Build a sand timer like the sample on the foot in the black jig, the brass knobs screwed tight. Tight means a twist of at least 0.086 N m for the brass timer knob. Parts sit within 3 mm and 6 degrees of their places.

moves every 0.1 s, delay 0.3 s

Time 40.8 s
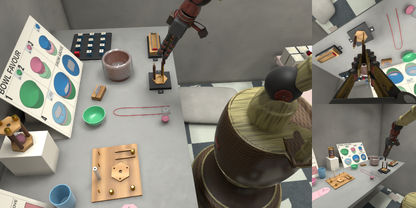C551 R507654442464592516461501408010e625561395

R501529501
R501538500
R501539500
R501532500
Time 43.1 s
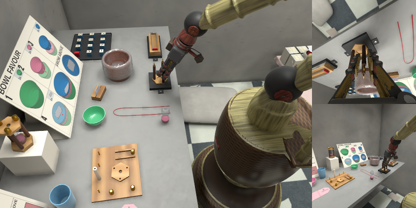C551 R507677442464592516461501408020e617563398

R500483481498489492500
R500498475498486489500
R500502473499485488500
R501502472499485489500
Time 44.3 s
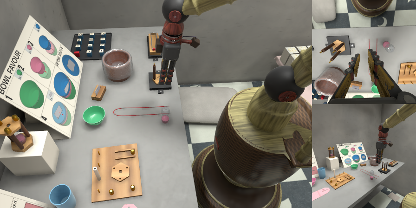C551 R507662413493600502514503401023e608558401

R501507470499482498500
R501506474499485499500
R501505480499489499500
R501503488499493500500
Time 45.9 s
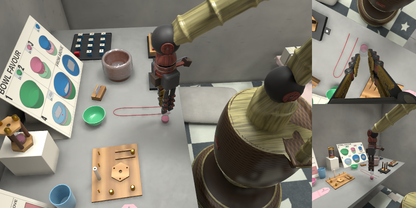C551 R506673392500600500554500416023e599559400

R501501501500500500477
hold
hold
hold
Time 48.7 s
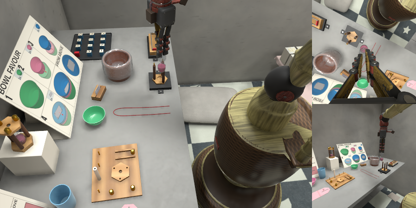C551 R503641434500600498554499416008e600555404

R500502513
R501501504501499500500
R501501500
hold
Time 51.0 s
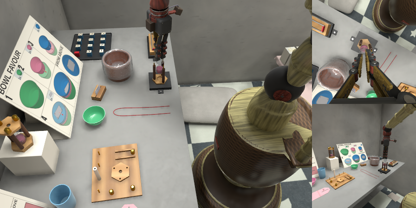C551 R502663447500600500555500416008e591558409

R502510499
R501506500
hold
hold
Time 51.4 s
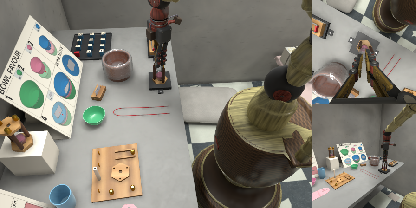C551 R502670447500600500555500416008e589559410

R501502500500500500510
R501502500500500500506
hold
hold
hold
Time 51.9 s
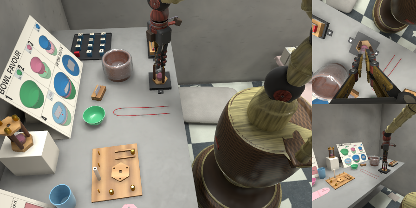C551 R502670447500600500555500416008e589559410

hold
R501495500500500500540
R501481499500500500540
R498475490500503503540
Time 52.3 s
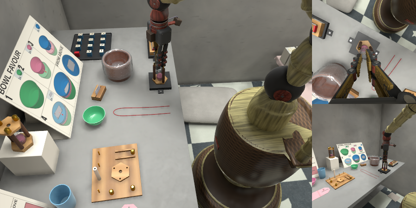C551 R502670447500600500555500416014e589559410

R493482473500507508540
R489492460500509512540
R486497454499510514540
R486500452498511514540
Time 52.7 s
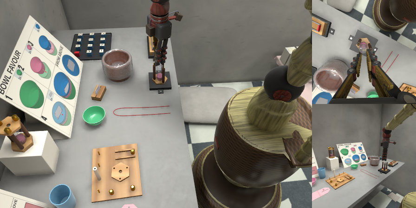C551 R500662442495600500550503414020e595557407

R485501450498512513534
R485501449496512511500
R485501449494512508500
R485501449493513505500
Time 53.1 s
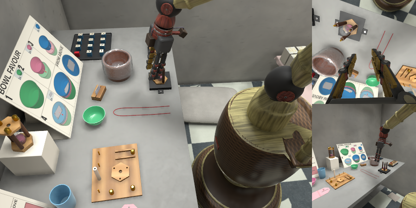C551 R493661421475597503534511407054e605557402

R486501449492513503500
R486501449492512501500
R485502449491512500500
R486505449491512498500
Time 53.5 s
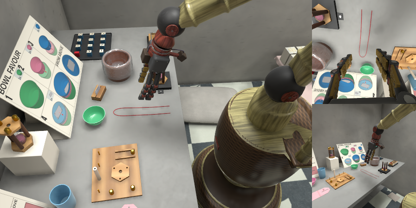C551 R487662398467595501514506401070e605557401

R486508449492513496500
R486512450494514495500
R487517452495514493500
R487520453497513491500
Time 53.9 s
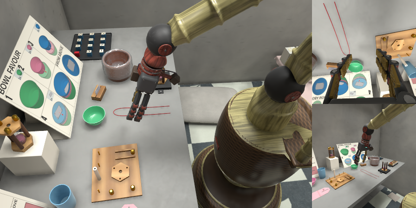C551 R481662379469595497497496400070e598558399

R488523455498513490500
R489526458499513489500
R490527461499513488500
R492523467499511489500
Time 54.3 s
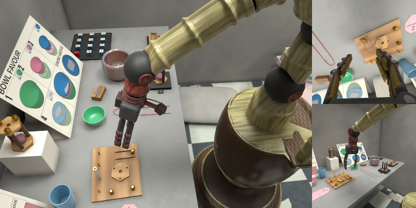C551 R474670357480598498475493403070e581561391

R495518476500508492500
R497510487499505495500
R500504496499502498500
hold
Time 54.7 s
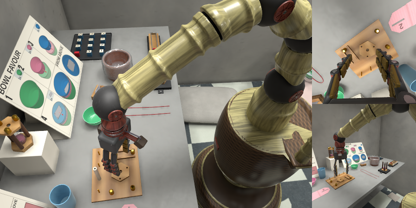C551 R469681340498600501456500410070e559572378

R501500501
Re501505501
hold
hold
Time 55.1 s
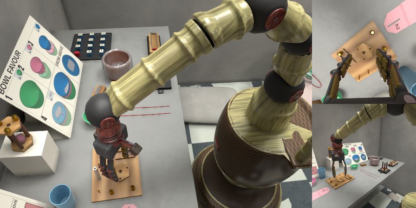C551 R469682339500600500455500411070e557573377

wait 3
R501500502
hold
hold
R500500501
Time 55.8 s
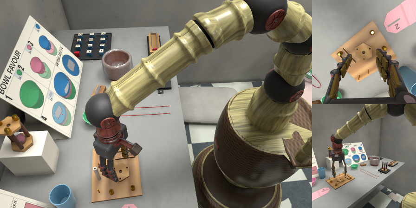C551 R469682339500600500455500411070e557573377

hold
R501502501
R502509501
R502516501
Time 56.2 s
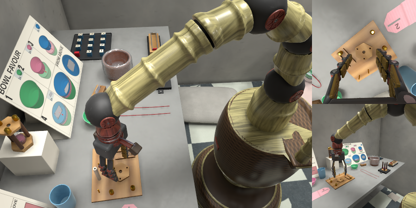C551 R469682339500600500455500411070e557573377

R501518501
R501516501
R502514501
R502511501
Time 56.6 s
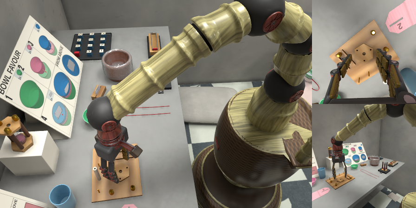C551 R469687339500600500455500411070e556575377

R501506501
hold
R501501501
R501501501500501500460
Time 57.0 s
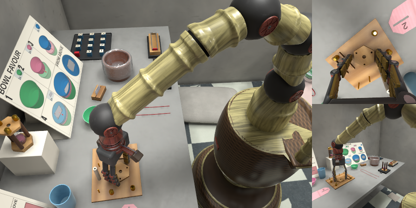C551 R469692339500600500455500411070e555576376

R501500501500501500460
R501500501500500500460
hold
R501501501500500501460
R500500501500500501460
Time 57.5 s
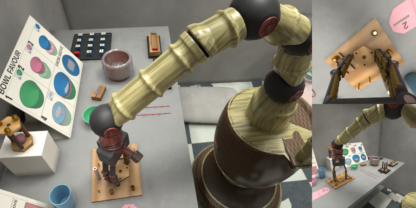C551 R469692339500600500454500411069e554577376

R501500501500500500490
R501501501499500500490
R501501501499500500490
R501500501500500500500
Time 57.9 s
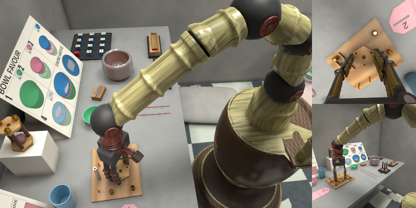C551 R469692339500600500454500411057e555576376

hold
hold
hold
hold
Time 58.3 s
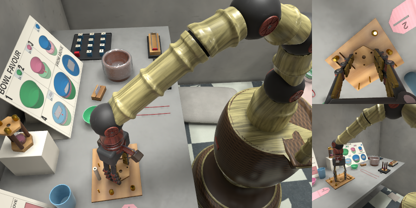C551 R469692339500600500454500411057e555576376

R500487501
R500471501
R501457501
R502451502
R502450507500499502500
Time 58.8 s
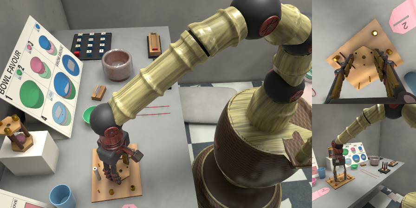C551 R469688339500600500454500411057e557574377

R504454516500497504500
R509468531499494508500
R513484544498492512500
R515494551499491514500
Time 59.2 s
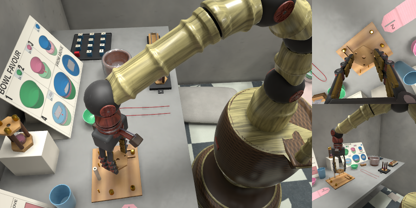C551 R469667341497600500455498410057e565566382

R515498552500491514500
R515500551501492512500
R515501550502492509500
R515501551504493506500
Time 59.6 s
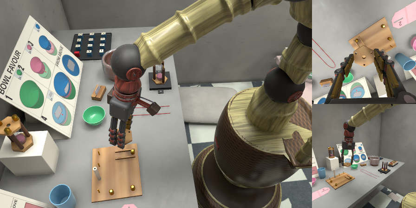C551 R474660357482598496466490406057e581560391

R515501552505494504500
R515501552506494502500
R516501552507494500500
R516501552507495498500
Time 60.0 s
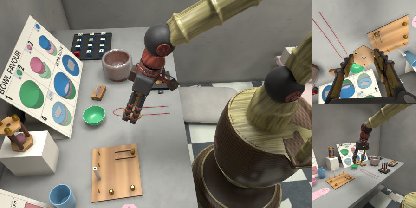C551 R482660382467594495481489403057e602558400

R516501552506495496500
R516502553505495494500
R516502552504495493500
R516502552503495491500
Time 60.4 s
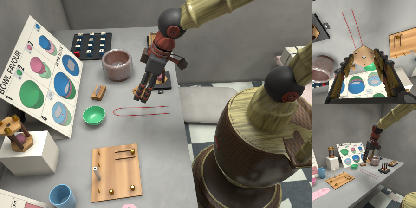C551 R489660404467595500490497401057e608557401

R516502552502495488500
R516503551501495486500
R515504549500495485500
R513503539500496487500
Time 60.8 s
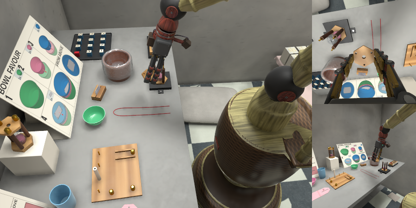C551 R496660424476597501497501400057e606557402

R509502528501497491500
R505501514501499495500
hold
Re502505498
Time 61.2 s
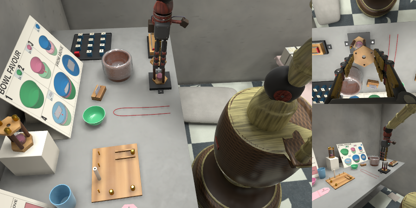C551 R503662446497600499506499400057e594557408

hold
hold
R500508499
R500515498501499500500
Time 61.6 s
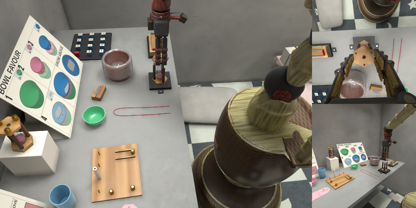C551 R503662448500600500506500400057e593558409

R501516498
R501513499
R502511500
R501510500
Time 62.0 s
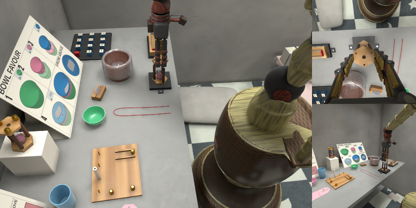C551 R503665447500600500507500400057e592558409

R501506500
hold
Re501504500
hold
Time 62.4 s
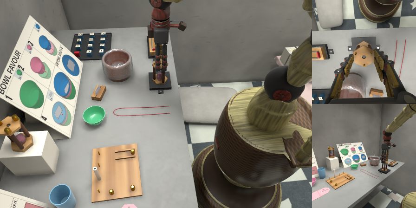C551 R503669447500600501507501400057e590559409

hold
R501503500500500500511
hold
hold
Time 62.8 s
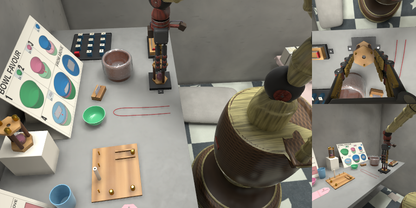C551 R503669447500600501507501400057e590560409

hold
hold
hold
R501498500500500500460
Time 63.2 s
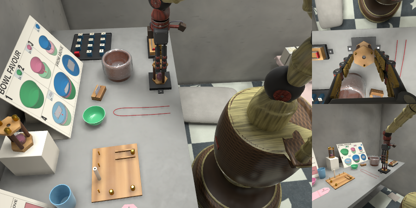C551 R503670447501600500507500400068e590560410

R501487500500500500460
R500476497500499501460
R497479486502495505500
R494489475503490509500
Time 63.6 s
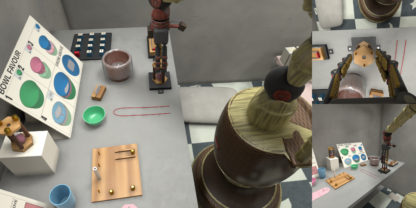C551 R503668447501600500507500400068e591559409

R492497468504488511460
R491499467504487512463
R491500466503486511500
R491501464503485510500
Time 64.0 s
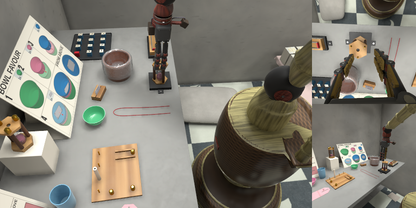C551 R501661438489599504519506402051e600558404

R489501462503485510500
R489501459502484508500
R489501457502483506500
R488501455502482504500
